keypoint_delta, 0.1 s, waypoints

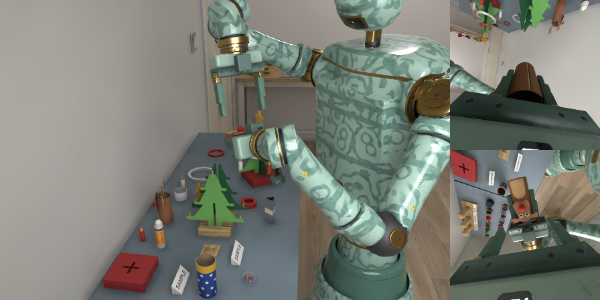R 29 274 859, 11 96 -26, 91 0 40, 85. L 20 366 881, -38 30 87, -92 1 -40, 45. Base. Camera 1484, -2 40 92, 100 4 0

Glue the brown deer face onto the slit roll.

R502500500 L501500500505500502497500498 B498495494
